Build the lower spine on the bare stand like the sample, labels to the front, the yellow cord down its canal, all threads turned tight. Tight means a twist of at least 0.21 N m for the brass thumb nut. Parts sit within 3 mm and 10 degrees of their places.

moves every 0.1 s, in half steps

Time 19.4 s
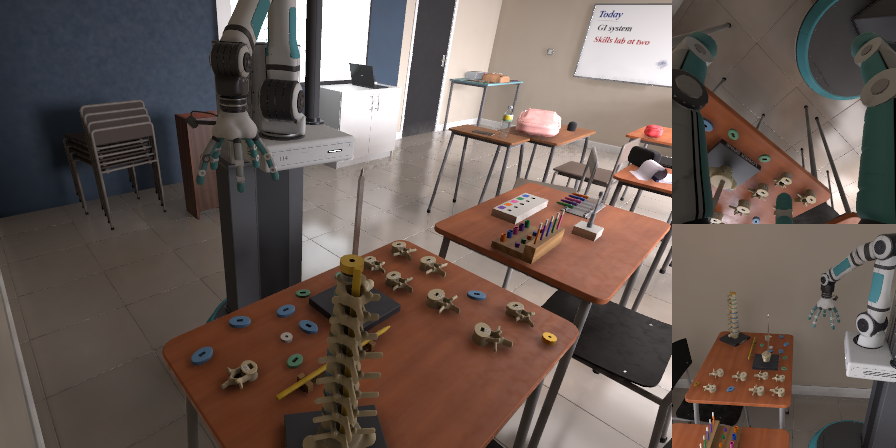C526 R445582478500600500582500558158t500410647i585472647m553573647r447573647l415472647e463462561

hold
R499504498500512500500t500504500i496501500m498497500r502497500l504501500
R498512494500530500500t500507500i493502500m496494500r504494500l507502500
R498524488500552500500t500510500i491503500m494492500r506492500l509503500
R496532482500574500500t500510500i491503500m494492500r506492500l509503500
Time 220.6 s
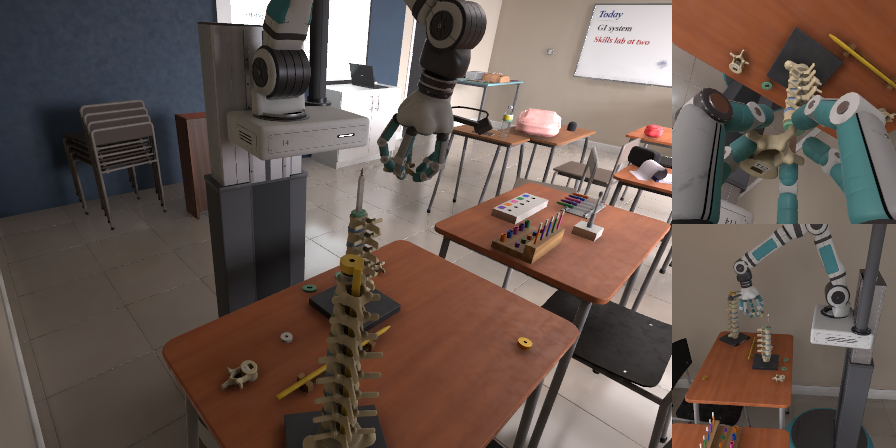C526 R535557430486598517407493464039t500473643i523492642m515520643r486527644l472486644e487443486

R405456507503492501500
R432484504503494501500
R463508502
R485514499
hold
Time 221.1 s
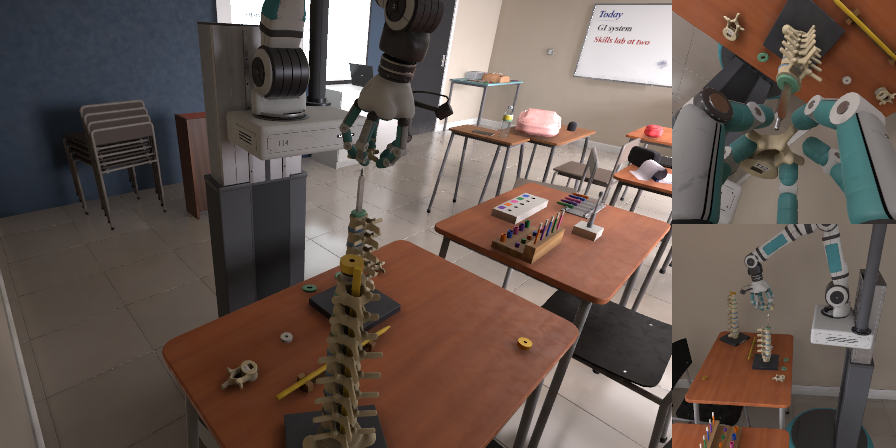C526 R520553431485597518409493460039t500473643i523492642m515520643r486527644l472486644e480440492

hold
hold
hold
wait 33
R508500491
R517502482
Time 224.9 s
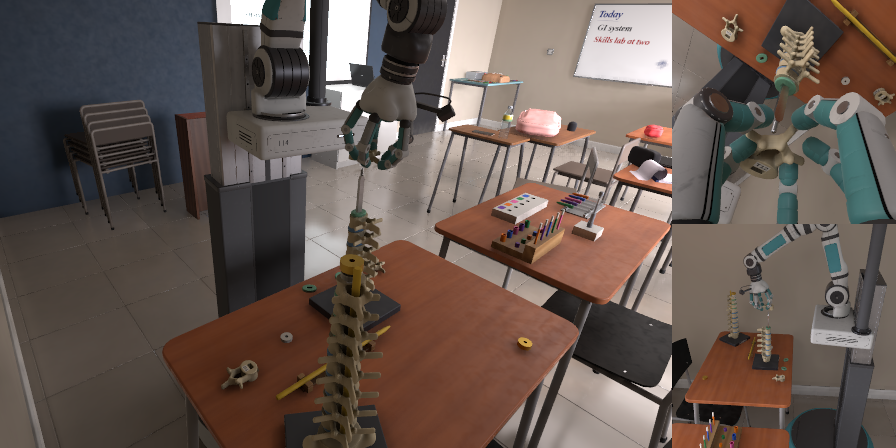C526 R521554430485597518409493460039t500473643i523492642m515520643r486527644l472486644e481440491

R516508480
R509512489
R502514495500500500500
R498512501
R496510501
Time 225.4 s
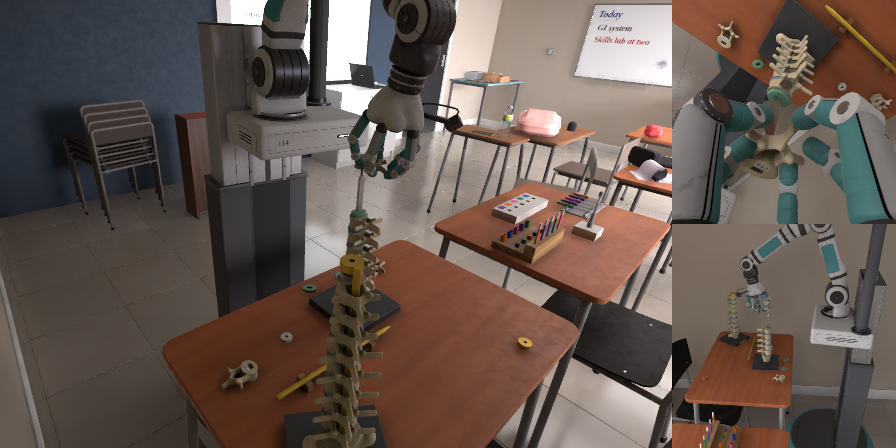C526 R523557427484597518409493460039t500473643i523492643m515520643r486527644l472486644e484442486

R496508501
hold
hold
hold
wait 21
R498500501
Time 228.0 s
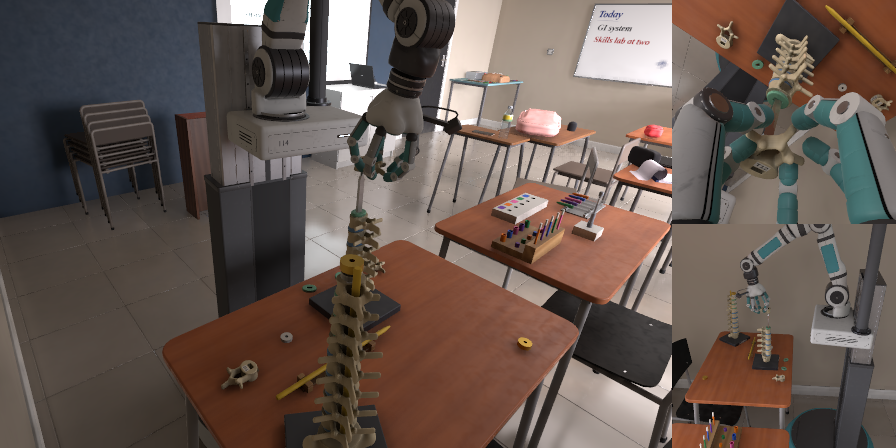C526 R523558427484597518409493460039t500473643i523492642m515520643r486527644l472486644e484442486

R498508501
R498518501
R496524501
R496528501
R496540501
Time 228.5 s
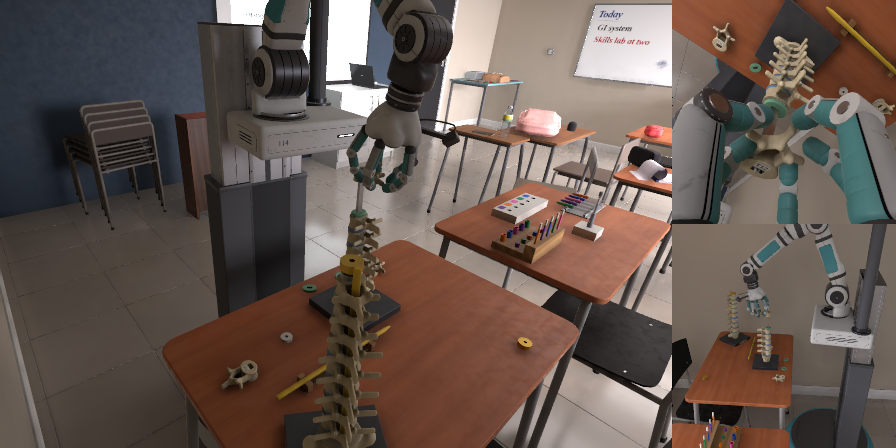C526 R523565427484597518409493460039t500473643i523492643m515520643r486527644l472486644e486443483

R498552501
R498560501
R498560501
R496550501
R498534501r501494498l504505498
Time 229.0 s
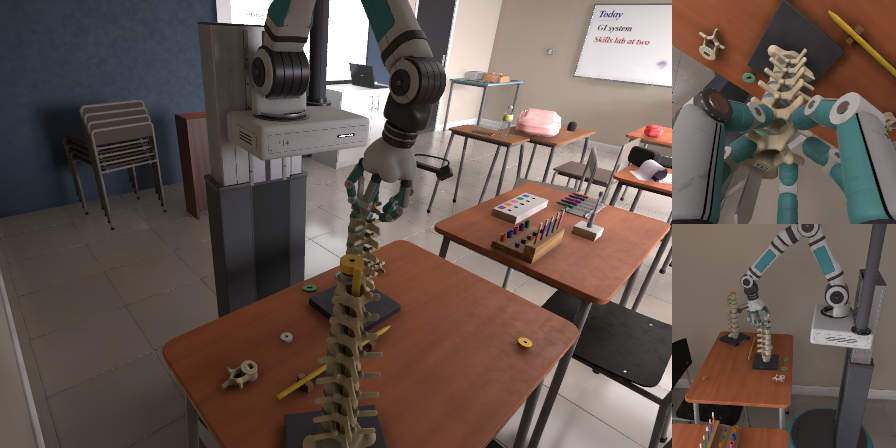C526 R523580427484597519409493460039t500473643i523492642m515520643r486527644l472486644e491447476

R500516500t500496501i504499501m503504501r498497500l500504500
R501502497t500489503i512497503m507510503r493504502l493501502
R502498495t500486503i516495504m510513504r490508503l488499503
R502498495t500489502i514496503m508511503r490508502l488500502
R501498496r492506501l490500501
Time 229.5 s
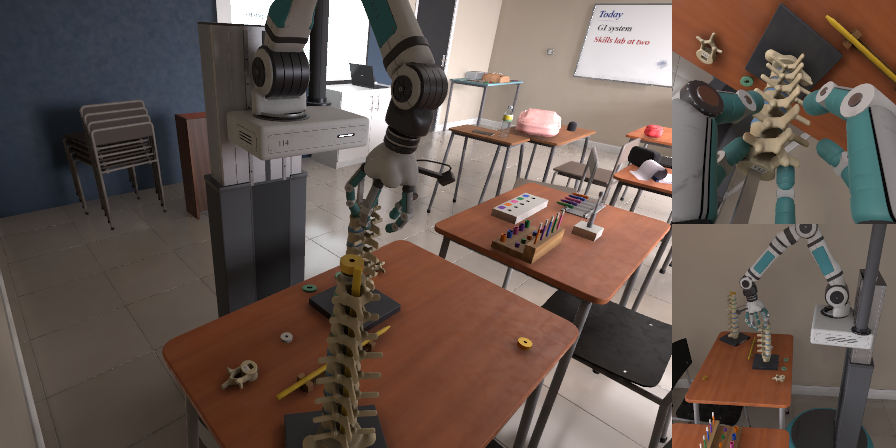C526 R525581426484597518409493460066t500459646i538488646m524533647r477534647l461486647e493448474

R501498496r496502500l496501500
R501498496t500499500r499500500l499500500
R503498497
R501498497
hold
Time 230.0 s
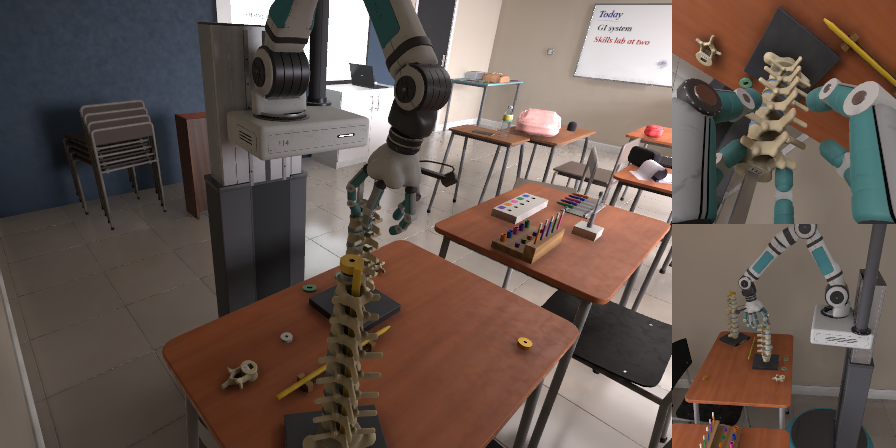C526 R525581425484597518409493460070t500457647i541487646m525534647r475535647l459486647e493449473

hold
hold
R498484501
R498468501
R498462501
R496468501
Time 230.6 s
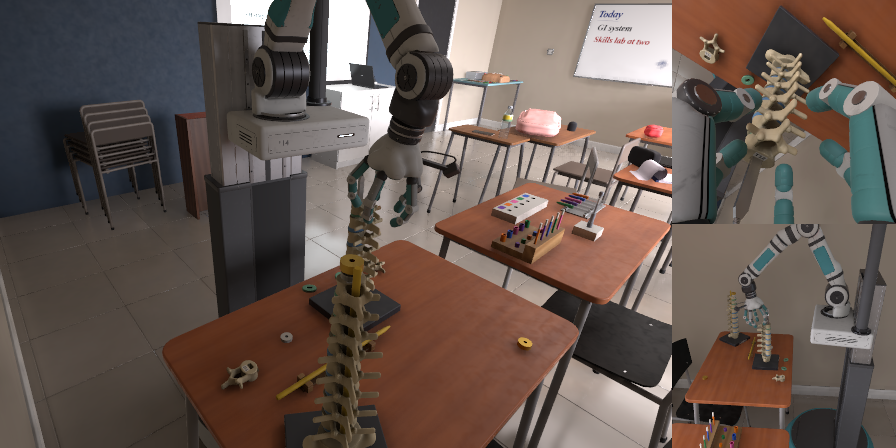C526 R526576425484597518409493460070t500457647i541487646m525534647r475535647l459486647e491447476

R496480501
hold
R498498501
hold
hold
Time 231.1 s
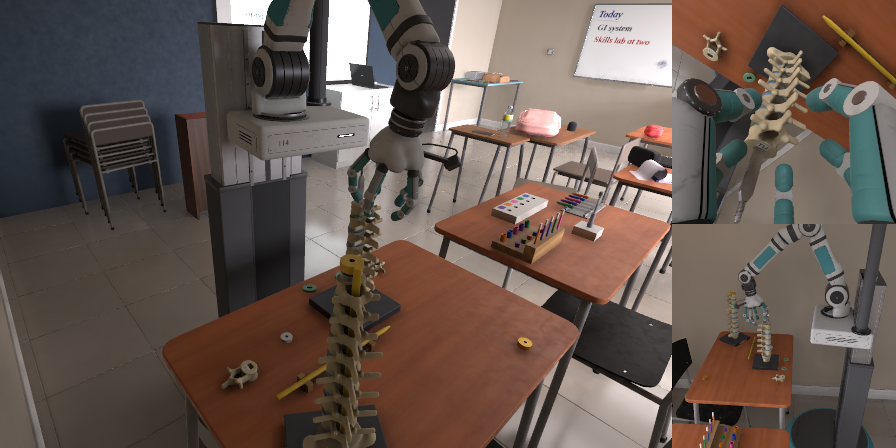C526 R526573425484597518409493460070t500457647i541487646m525534647r475535647l459486647e490446477

hold
hold
R498500501
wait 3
Rt500497501i504498501m502502501r499502501l497499501
Rt500486503i518494503m508511503r492511503l484495502
Rt500470504i544485499m517524503r483523503l459487501
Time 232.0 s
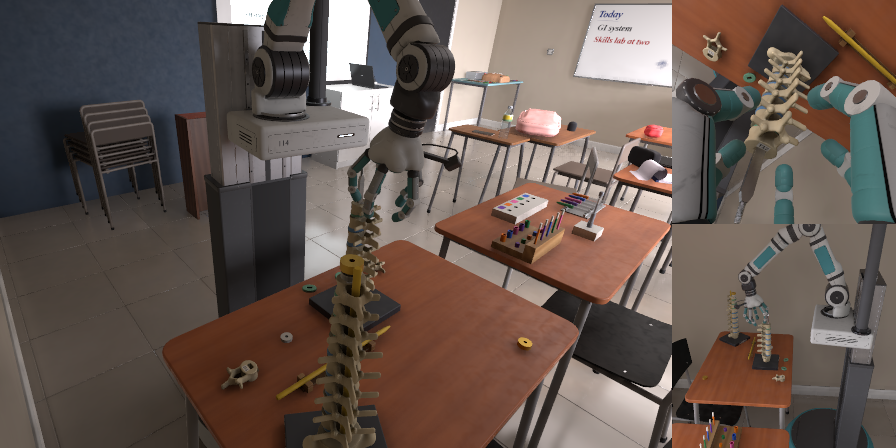C526 R526574425484597518409493460077t500453648i546485648m527537648r473538648l454485648e491446477

Rt500464501i557482490m524533500r477532500l437480485
Rt500470498i549484484m518525498r482525498l447483481
Rt500482496i532490482m512517496r488517496
Rt500489497i516495488r494508497l486495489
Ri509497493
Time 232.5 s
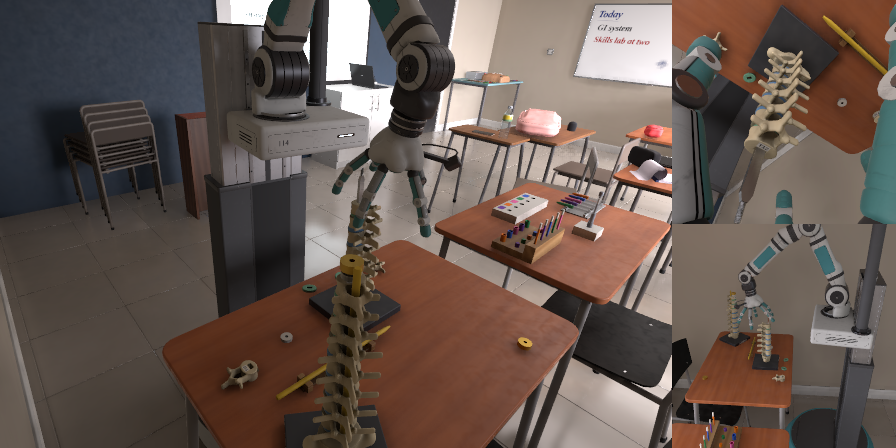C526 R526574425484597518409493460158t500412647i609465633m552571647r448571647l390465632e491446477

Rt500498499
R496498501501488497500t500509500m498498500r502497500
R497494503504466492500t500513500m496495500r504494500
R496490506506442487500t500512500m495492500r506492500
R496488506507422483500t500509500m494491500r506492500
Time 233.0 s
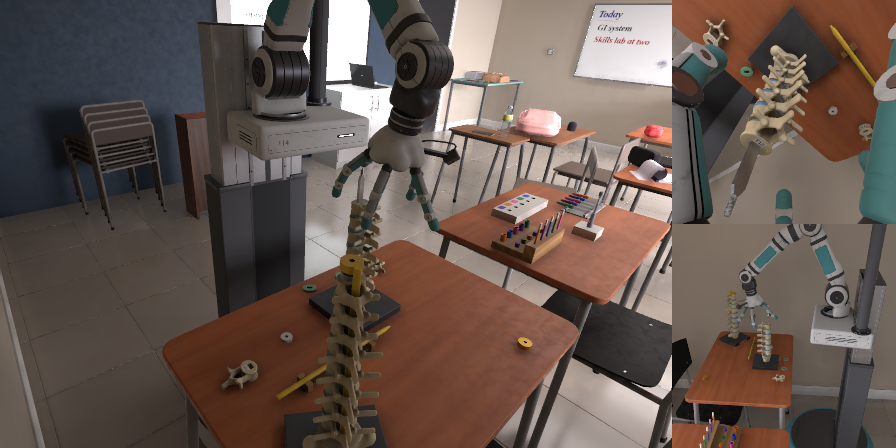C526 R525573426485597517420499439146t500421647i611464631m548567647r452567647l388463629e490446478

R496486506508410480500t500506500m494491500r506492500
R496486508510404480500t500504500m494492500r506491500
R496486508509404482500t500504500m494492500r506491500
R496488506507404483500t500505500m494492500r506491500
R496486506507404483500t500506500m494492500r507491500
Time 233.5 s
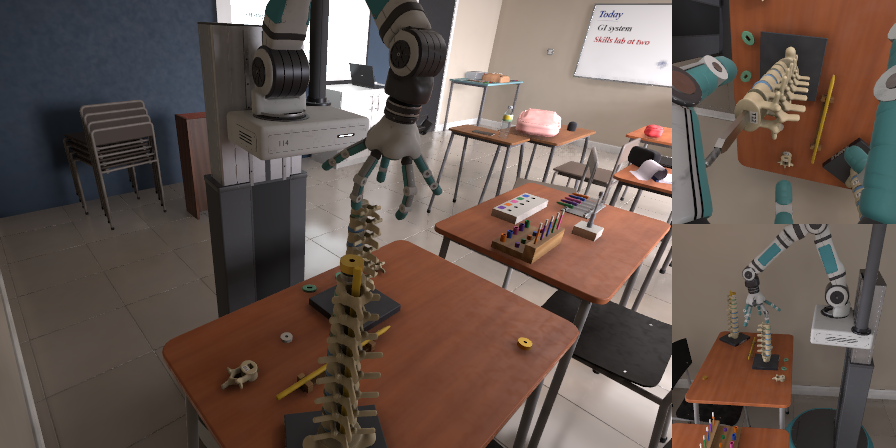C526 R525569427489598513496513401120t500430647i611464631m539554647r461554647l388463629e486443483

R494486508506404485500t500507500m494492500r507491500
R496486508506402485500t500508500m494491500r507491500
R496486508506402485500t500508500m494491500r507491500
R496486506504404486500t500508500m493491500r507491500
R494486506502404487500t500508500m493491499r507490497
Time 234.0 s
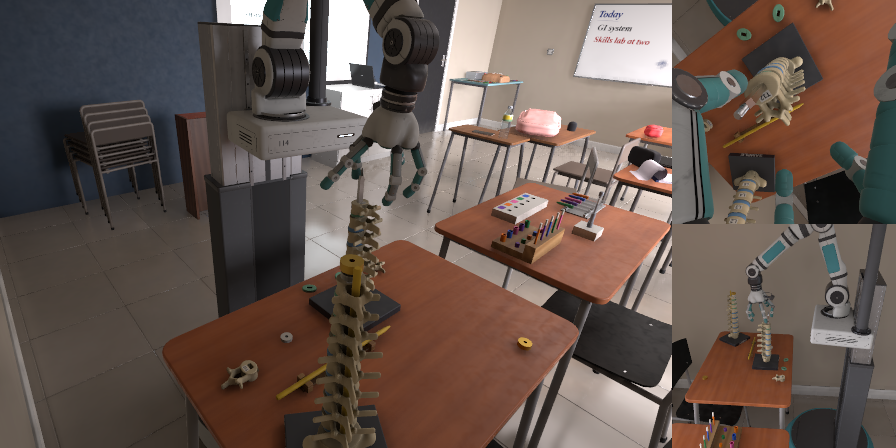C526 R525566429492599509577512437091t500441647i611464631m531542647r471541647l388463629e483441488

R494486508502402489500t500508500m493490495r507490493
R496486508502402489500t500509499m493490490r507490489
R496488508501402491500t500510499m493491489r506491489
R496488506501404491500t500511495m496495493r502497494
R496486506499402492500t500511491m497497494r502497496
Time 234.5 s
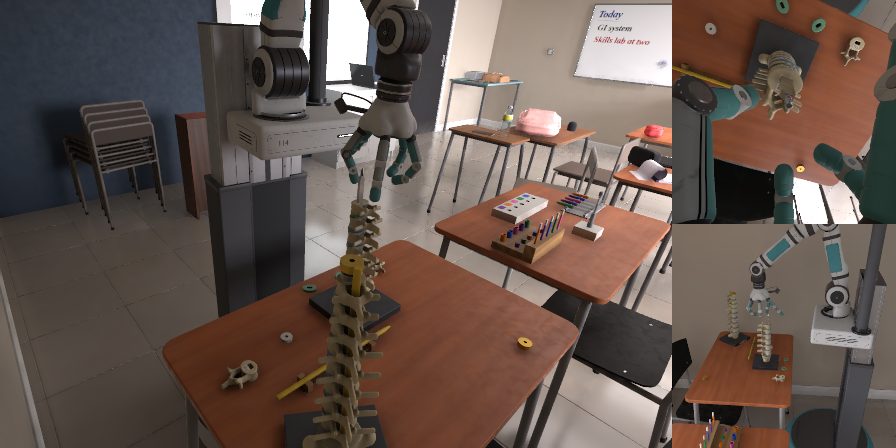C526 R524563430496600505597503523058t500456645i611464631m520528636r481526634l388463629e479439493

R496486506499402492500t500511489m498497497
R496486508497402492500t500509492m501501500r500501500
R496486508497402492500t500504499i501500499m499499499r501498498l501500501
R496488506498414494500t500498502m500500499r501499500l499500500
R495490504497432497500t500500498m499498499
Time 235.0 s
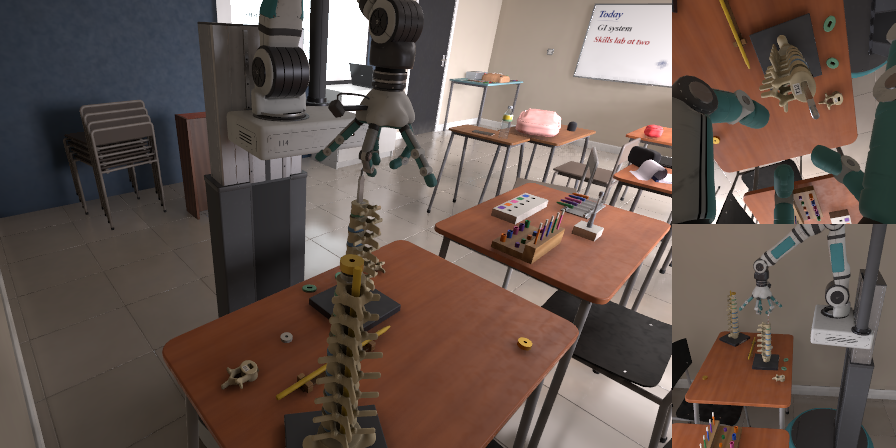C526 R524560432500600501544499590048t500467637i611464631m518526633r482525632l387463629e476438499

R497494503497456499500t500501497i502499498m500499499r501499500
R499496503500480500500t500504497i501499499m498498499r502498499l502501502
Rt500502498i502499498m499500500r499500500l499500499
Rm499499499r501499499l499500499
Rt500499499m501500500r499501500l498499498
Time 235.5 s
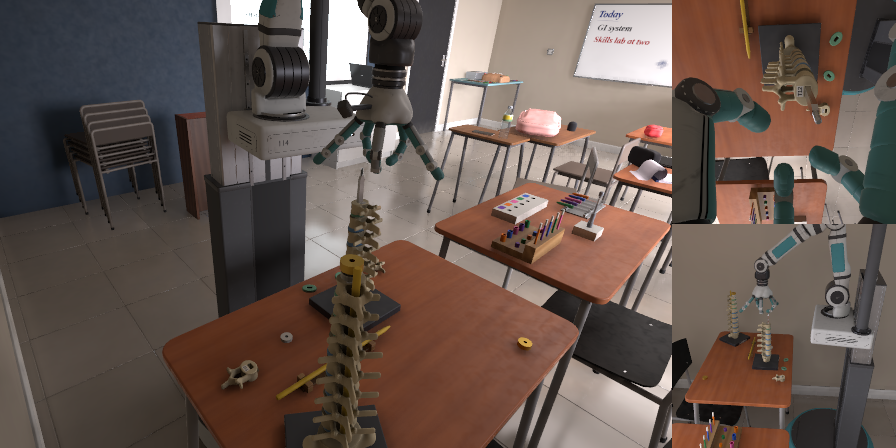C526 R524559432500600500524500597044t500469633i611464631m517524632r483524632l389464631e475438500

Rt500501500l498499497 B495499500
Rt500500501 B484498500
B470496500
Rl498499498 B463496500
Rl498499498 B468496500
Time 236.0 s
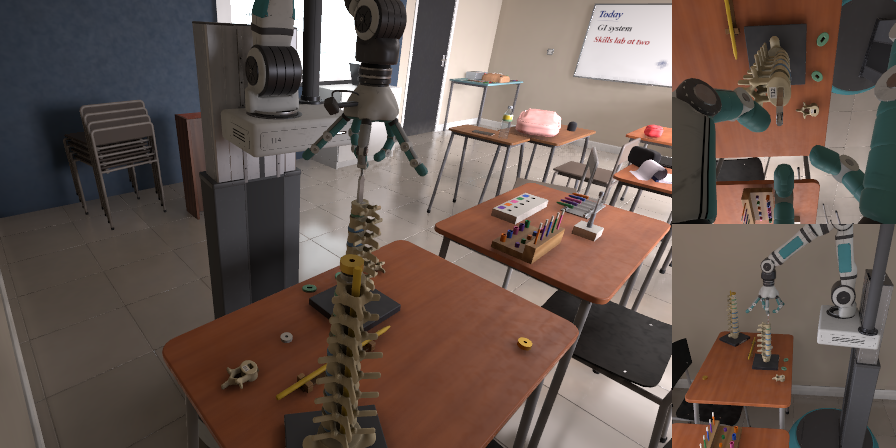C526 R517559440500600500525500597045t500469633i611464630m518524632r482524632l391464632e467438508

Rt500500499 B483498500
Rl496499496
hold
hold
hold
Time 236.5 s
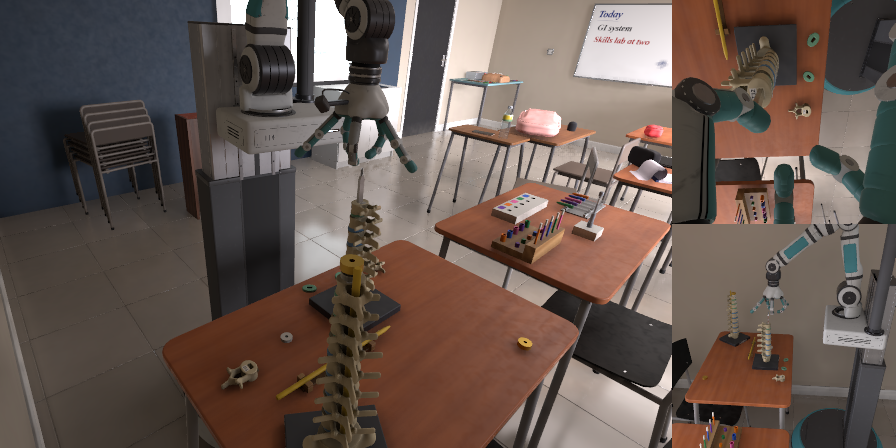C526 R515559443500600501525500597045t500469632i611464630m518524632r482524632l390464632e465438510

hold
hold
hold
hold
R496518512
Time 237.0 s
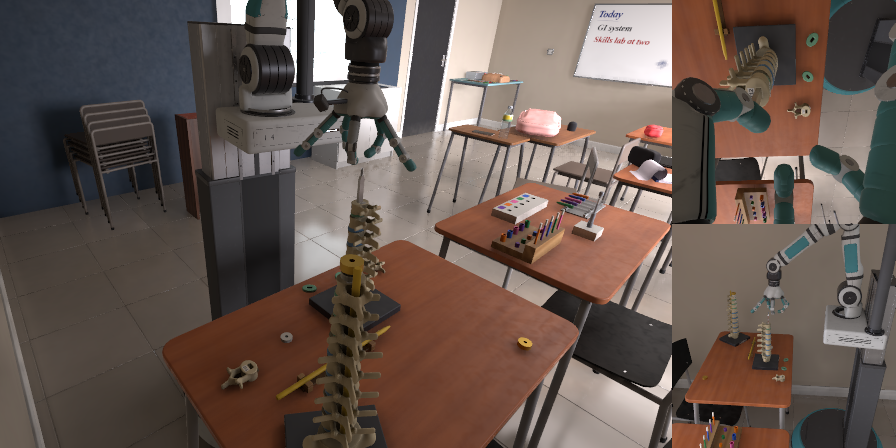C526 R514559443500600500525500597045t500469632i611464630m518524632r482524632l390464632e465438511

R493542528
R488572544
R486594558
R485608560
R487614555
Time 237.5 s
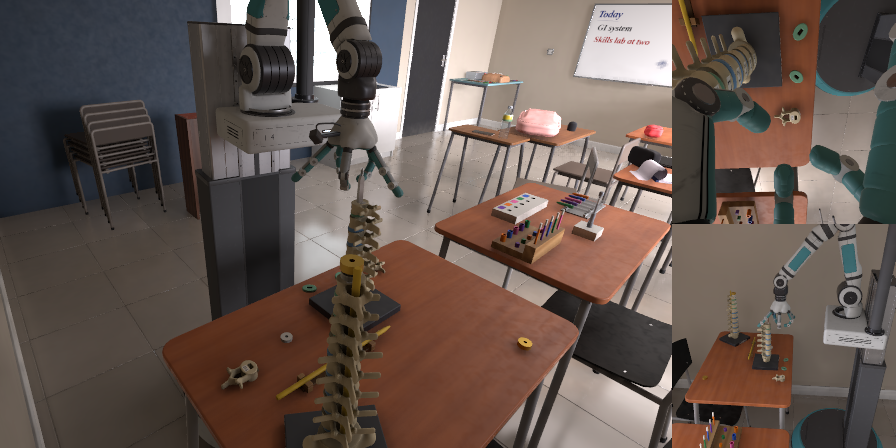C526 R512580455500600500525500597045t500469632i612464630m518524632r482524632l390464632e470439506

R488620546
R491622537
R493622523
R494620515
R496618508
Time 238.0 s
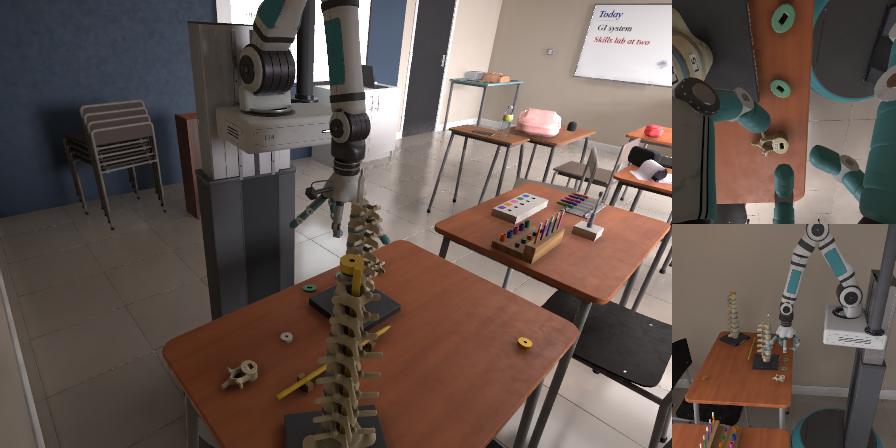C526 R510613464499600501525500597045t500469632i612464630m518524632r482524632l390464632e491452484

R497612503
R497588499
R496560499
R496530501
hold
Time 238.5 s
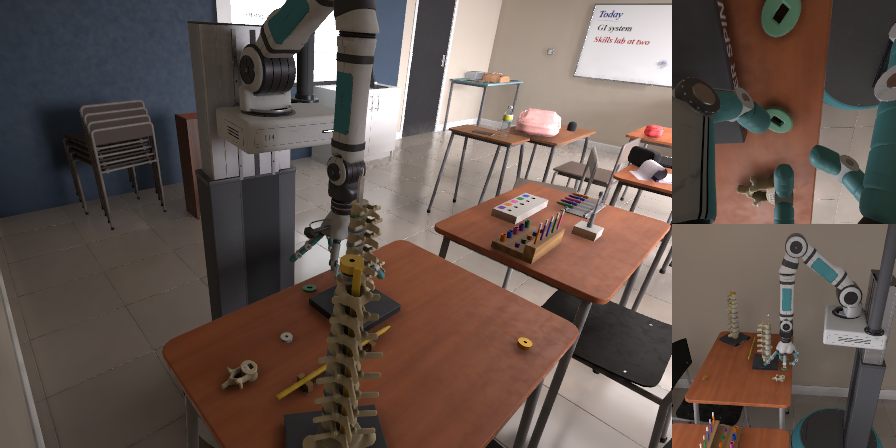C526 R510634464499600500525500597045t500469632i612464630m518524632r482524632l390464632e504470470

hold
hold
hold
hold
R498512501
R498526501
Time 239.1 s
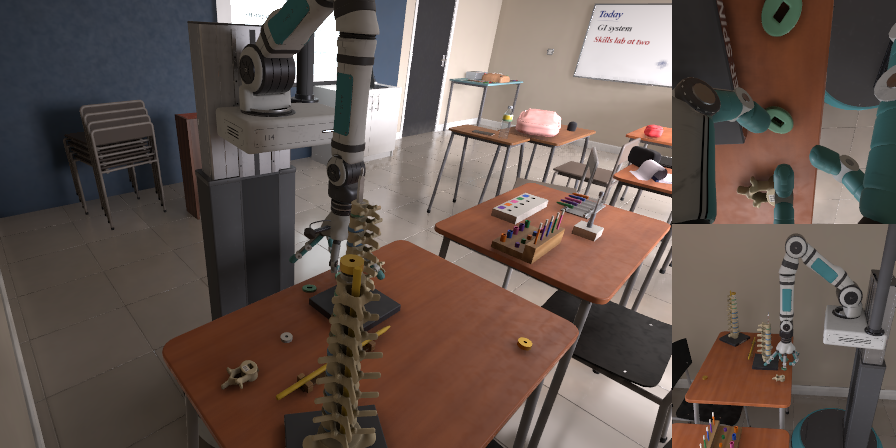C526 R510635464500600500525500597045t500469632i612464630m518524632r482524632l390464632e505471469

R499532498
R497532499
R496528501
R498524501
R498514501
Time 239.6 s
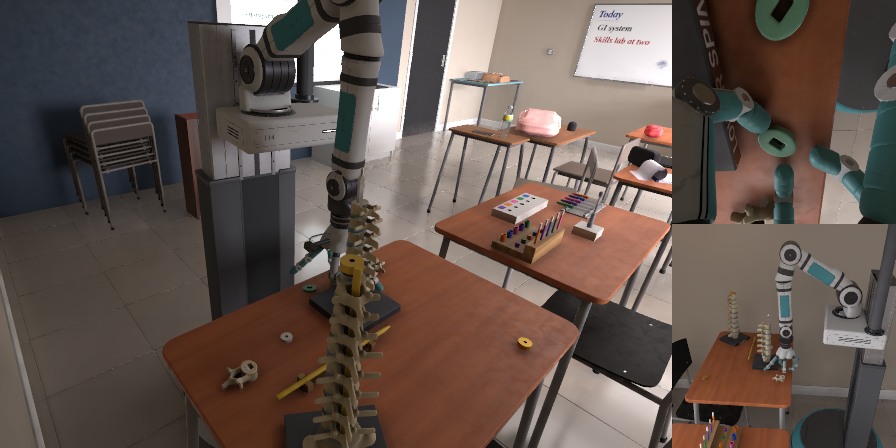C526 R510643464500600500525500597045t500469632i612464630m518524632r482524632l390464632e509479465

hold
Rt500499501l498499498
Rt500501500i499500500m499499500r501498500l499500499
Rt500502499i496501503m498498499r502498499l502501502
R498498501i494502505l505501504
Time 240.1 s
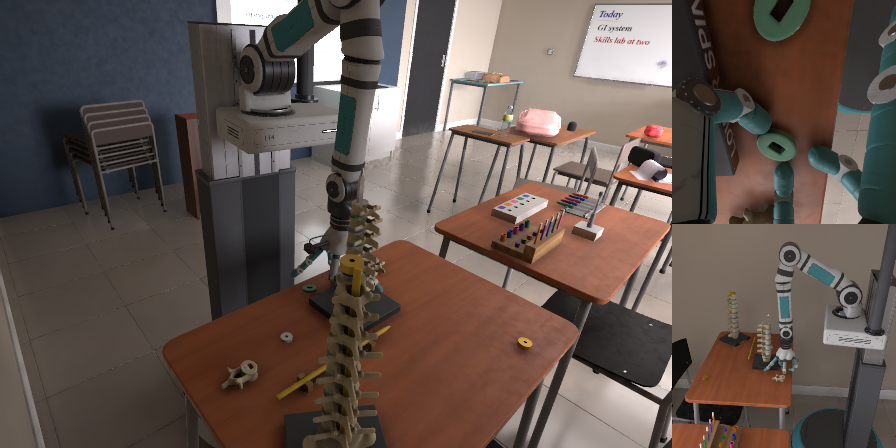C526 R510644464500600500525500597042t500471632i607465635m517523632r483523632l391465633e509480465

R498492501i496502504l506502505
R498482501i498501501r501499500
R498466501t500501500i499500500l505502504
R496454501t500502500i499500501m499498500r501498500l504501503
R498450501t500500501i511496491m500500501r499500501l491497492
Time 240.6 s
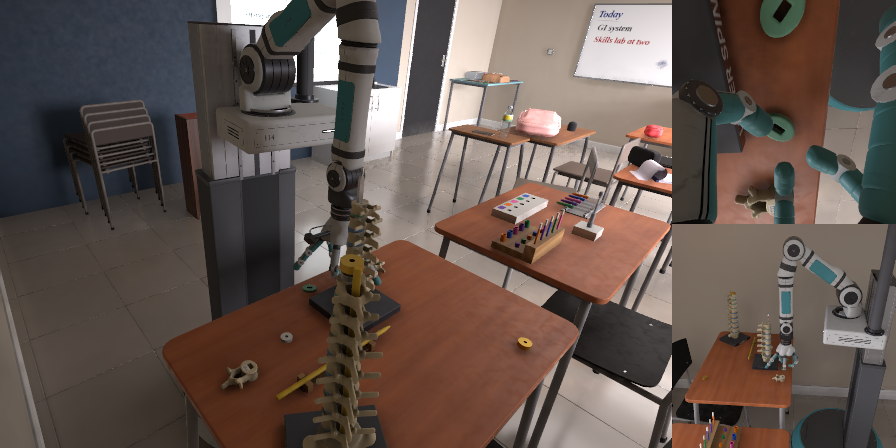C526 R510636464500600500525500597038t500472631i603466638m516522631r485521631l397467638e506473468

R498456501t500503501m498498501r501498501
R498474501t500504501m498497501r502497501
Rt500504501i503499497
Rt500504500m497496500r503496500
R498498501t500504500m497496500r503496500
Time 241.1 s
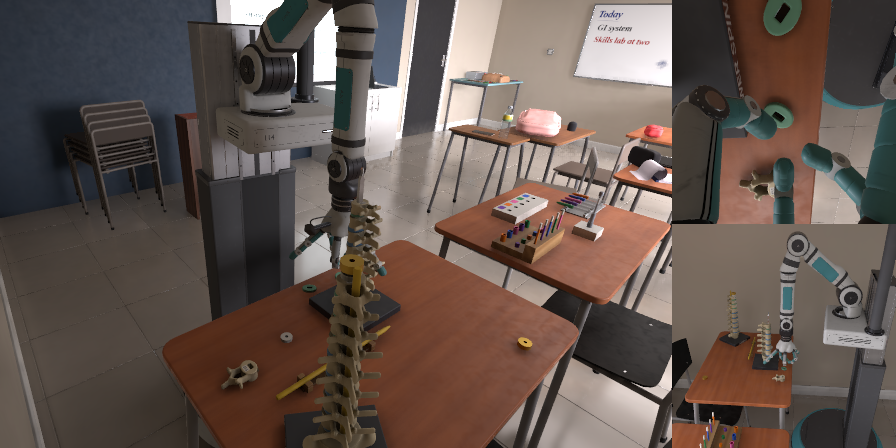C526 R510632464500600500525500597029t500477632i612463630m513518632r487518632l387463629e503468471

Rt500504500r503496500
Rt500504500m497496500r503496500
Rt500504500m497496500r503496500
Rt500504500m497496500r503496500
Rt500504500m497496500r503496500
